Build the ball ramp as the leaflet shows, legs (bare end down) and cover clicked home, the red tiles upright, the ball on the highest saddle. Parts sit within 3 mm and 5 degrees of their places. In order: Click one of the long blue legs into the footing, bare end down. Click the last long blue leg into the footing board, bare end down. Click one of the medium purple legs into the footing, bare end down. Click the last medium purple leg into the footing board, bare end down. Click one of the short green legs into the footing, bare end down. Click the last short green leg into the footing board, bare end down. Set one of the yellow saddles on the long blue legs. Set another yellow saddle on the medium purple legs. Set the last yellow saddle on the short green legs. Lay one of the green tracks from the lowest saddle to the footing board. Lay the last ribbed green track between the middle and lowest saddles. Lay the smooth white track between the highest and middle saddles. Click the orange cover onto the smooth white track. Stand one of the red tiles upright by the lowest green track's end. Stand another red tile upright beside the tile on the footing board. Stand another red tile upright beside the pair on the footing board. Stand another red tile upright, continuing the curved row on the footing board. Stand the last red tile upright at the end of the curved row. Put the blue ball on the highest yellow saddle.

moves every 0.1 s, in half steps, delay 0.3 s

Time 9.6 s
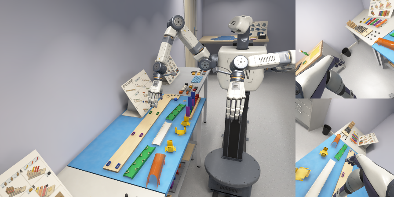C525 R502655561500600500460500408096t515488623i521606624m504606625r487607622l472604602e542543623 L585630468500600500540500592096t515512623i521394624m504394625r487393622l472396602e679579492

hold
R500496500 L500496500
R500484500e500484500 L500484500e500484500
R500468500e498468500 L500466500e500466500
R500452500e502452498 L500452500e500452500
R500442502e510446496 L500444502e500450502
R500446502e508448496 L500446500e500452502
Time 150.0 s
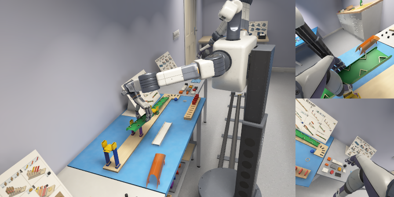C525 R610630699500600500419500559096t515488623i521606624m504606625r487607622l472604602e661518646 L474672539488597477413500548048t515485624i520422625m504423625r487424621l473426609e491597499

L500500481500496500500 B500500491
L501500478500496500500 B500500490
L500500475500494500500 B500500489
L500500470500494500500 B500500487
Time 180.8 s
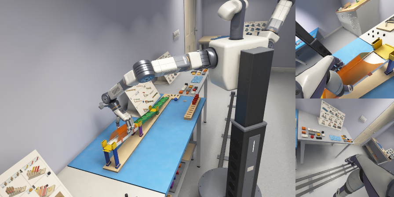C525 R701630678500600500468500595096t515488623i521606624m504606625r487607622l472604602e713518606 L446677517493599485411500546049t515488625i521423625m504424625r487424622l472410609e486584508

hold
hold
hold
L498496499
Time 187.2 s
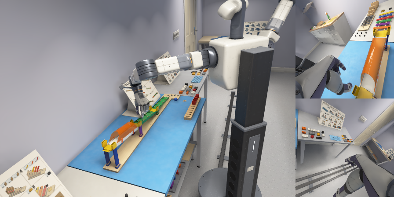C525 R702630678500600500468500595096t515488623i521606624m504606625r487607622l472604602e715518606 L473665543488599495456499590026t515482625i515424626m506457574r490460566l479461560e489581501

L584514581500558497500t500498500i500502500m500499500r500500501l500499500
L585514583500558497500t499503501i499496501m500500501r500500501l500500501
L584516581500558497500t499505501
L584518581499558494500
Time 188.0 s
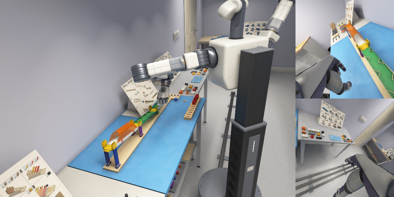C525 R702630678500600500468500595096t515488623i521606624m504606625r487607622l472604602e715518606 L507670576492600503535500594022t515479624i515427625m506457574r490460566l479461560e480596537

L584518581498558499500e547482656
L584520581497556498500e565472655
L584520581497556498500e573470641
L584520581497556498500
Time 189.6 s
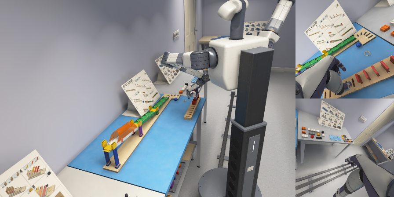C525 R702630678500600500468500595096t515488623i521606624m504606625r487607622l472604602e713518606 L573691640500600499594500466022t515479624i515427625m506457574r490460566l479461560e528602617

L498522499
hold
L500500500
hold
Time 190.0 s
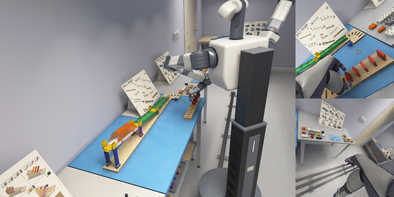C525 R702630678500600500468500595096t515488623i521606624m504606625r487607622l472604602e714518606 L577699643500600500591500460022t515479624i515427625m506457574r490460566l479461560e531610616

hold
hold
hold
L500502500t500494500i500505500
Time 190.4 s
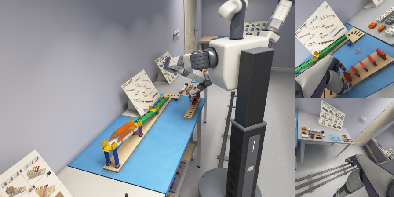C525 R702630678500600500468500595096t515488623i521606624m504606625r487607622l472604602e714518606 L576700643500600500592500460022t515479624i515427625m506457574r490460566l479461560e531611616

L500504500
L498504499500502500500i500505500
Lt500496500i500505500
Lt500496500i500505500
Lt500501500i500501500
Lt500496499i500505499m500500499r500500499l500500499
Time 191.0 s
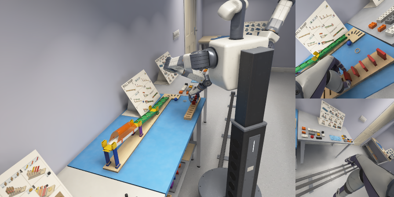C525 R702630678500600500468500595096t515488623i521606624m504606625r487607622l472604602e714518606 L576700643500600500591500459015t515474624i515431625m506457574r490460566l479461560e531611616

L500498500t500492498i501509498m500500497r500500497l500500497
L500486500t501491498l501500497
L499470502t501490498i501509498m500500497r500500497
L490462507m500500497r500500497l501499497
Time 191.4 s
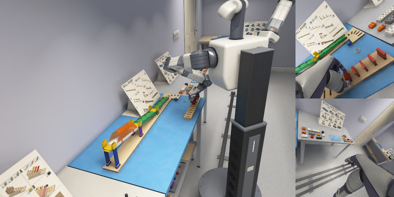C525 R702630678500600500468500595096t515488623i521606624m504606625r487607622l472604602e714518606 L576700643500600500591500459014t515474624i515433626m506457574r490460566l479461560e531611616

L475460516m500500497r500500497
L452462534m500500497r500500497l500500498
L432464553m500500497r500500497l500500498
L417466570
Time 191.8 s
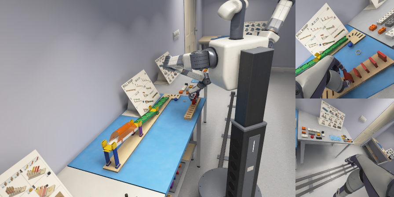C525 R702630678500600500468500595096t515488623i521606624m504606625r487607622l472604602e714518606 L576696643500600500591500459012t515473624i515434626m506457570r490460562l479461556e529608616

L416468577m500500497r500499497l500499498
L415470581
L417474585
L419478587500500503500m500499498r499499499l500499499
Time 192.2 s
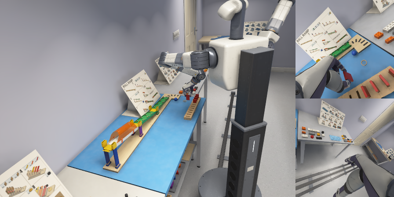C525 R702630678500600500468500595096t515488623i521606624m504606625r487607622l472604602e714518606 L563688653500600500591500459012t515473624i515434626m506457566r491460559l479460553e521599614

L422482589
L424488590
L424498593m500499499r500498499
L432516586
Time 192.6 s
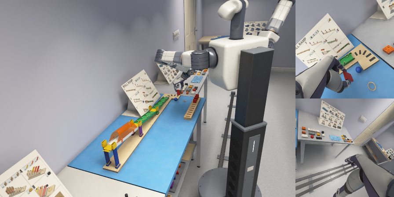C525 R702630678500600500468500595096t515488623i521606624m504606625r487607622l472604602e714518606 L547683670500600500591500459012t515473624i515434626m506456564r490459557l479459552e516594611

L443534578
L459556557
L474568538
L489564517
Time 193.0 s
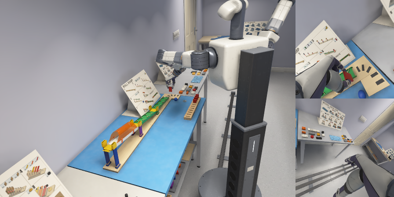C525 R702630678500600500468500595096t515488623i521606624m504606625r487607622l472604602e714518606 L531683688500600499591500459013t515473624i515434626m506455562r490457556l478458551e519596613

L498548506
L503528500
hold
hold
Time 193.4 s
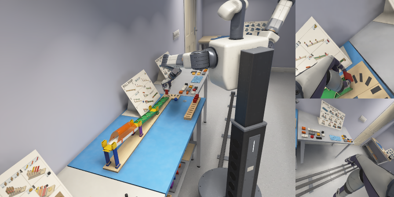C525 R702630678500600500468500595096t515488623i521606624m504606625r487607622l472604602e714518606 L525694697500600499591500459013t515473624i515434626m506455562r490457556l478458551e527606616

hold
hold
hold
hold
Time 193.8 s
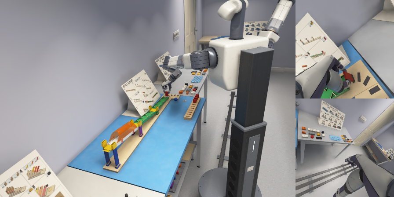C525 R702630678500600500468500595096t515488623i521606624m504606625r487607622l472604602e714518606 L525697697499600500591501459013t515473624i515434626m506455562r490457556l478458551e529608616

L500504500
L500508500500500497500
L500510500
L500508500
L500506500
L500504500
L500502500
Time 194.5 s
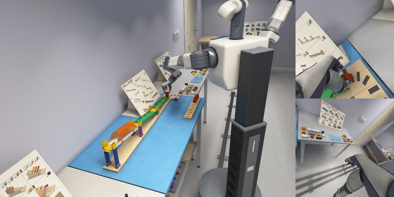C525 R702630678500600500468500595096t515488623i521606624m504606625r487607622l472604602e714518606 L525699697500600500591500459013t515473624i515434626m506455562r490457556l478458551e529609616

hold
L500502500
hold
hold
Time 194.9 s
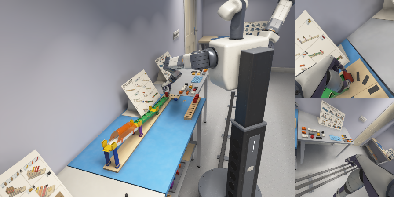C525 R702630678500600500468500595096t515488623i521606624m504606625r487607622l472604602e714518606 L525699697500600500591500459013t515473624i515434626m506455562r490457556l478458551e530610616

Lt500496499i501505499
L500500500t500501500i500501500
Lt500502500i500498500
L500498500t500504500i500496500
L500484500t500508500i500491500m500500502r500501502l500501501
L501466498t500506500m500501506r500504503l500501504
L510452490i500496500r500501505l500501503
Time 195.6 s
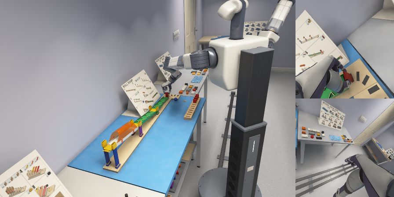C525 R702630678500600500468500595096t515488623i521606624m504606625r487607622l472604602e714518606 L525699697500600500591500459015t515474624i515433626m506455562r490457556l478458551e530610616

L524448478t500499500i500501500m500500506r500501503l501501505
L547452461t500499500m500500506r500499505l500500503
L569458442l500500503
L583470430m500501504r500499503
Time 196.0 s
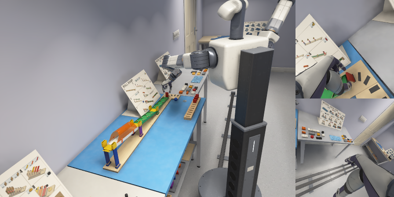C525 R702630678500600500468500595096t515488623i521606624m504606625r487607622l472604602e714518606 L526694696500600500591500459025t515481624i515425626m506456567r490460559l478460554e526606615

L586478427m500500502r500500502
L590488425m500500501l501500501
L590494425
L590500425r500501501
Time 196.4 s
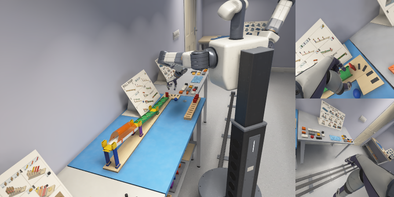C525 R702630678500600500468500595096t515488623i521606624m504606625r487607622l472604602e714518606 L538685686500600501591500459023t515480624i515426626m506456573r490459564l478460558e520597614

L593506425l500501501
L591514426
L587522428
L579532432
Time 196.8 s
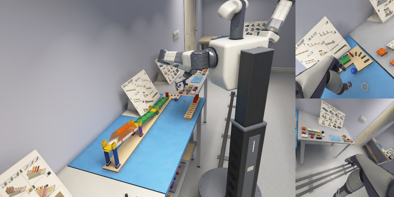C525 R702630678500600500468500595096t515488623i521606624m504606625r487607622l472604602e714518606 L556684670500600500591500459023t515480624i515426626m506456574r490459565l479460559e522596615

L568540444500498500500
L546548462
L526552479
L509548492
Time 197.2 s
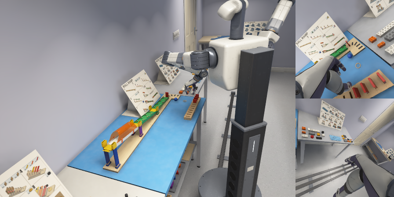C525 R702630678500600500468500595096t515488623i521606624m504606625r487607622l472604602e714518606 L573688656500600500591500459023t515480624i515426626m506456574r490460566l478461559e529601618

L501538498
L499522502
hold
hold
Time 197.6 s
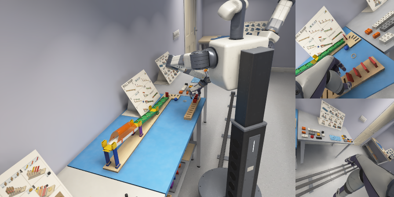C525 R702630678500600500468500595096t515488623i521606624m504606625r487607622l472604602e714518606 L580697650500600500592500460023t515480624i515426626m506456574r490460566l478461559e535608619

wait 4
Lt500495500i500507500
L500502500499500502500
Lt500495500i500508499
Lt500496500i500508499
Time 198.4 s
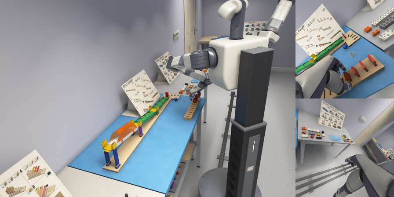C525 R702630678500600500468500595096t515488623i521606624m504606625r487607622l472604602e714518606 L580700651500600500592500460023t515480624i515426626m506456574r490460566l478461559e536610618

Lt500496500
Lt500497499i500503499
Lt501492498i501507498m500500497r500500498l501500498
L500498500t501491498i502508498r500500497
